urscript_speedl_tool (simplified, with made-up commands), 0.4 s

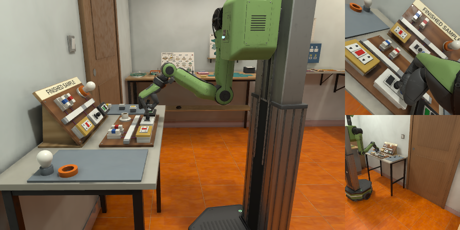R -118 319 1118, 0 100 0, -98 0 -19, 0, tips 21 44 80, 17 47 124, 6 44 75, -10 40 66. Base. Camera 1200, 0 28 96, 100 1 0

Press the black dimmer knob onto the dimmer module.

speedl(in_tool([0.001, -0.014, 0.028, 0.06, 0.00, 0.00]), a=5)
rq_move(255)
set_thumb([0.000, 0.000, 0.000])
set_index([0.000, 0.000, 0.000])
set_middle([0.000, 0.000, 0.000])
set_ring([0.000, 0.000, 0.000])
set_base([0.000, 0.000, 0.000])
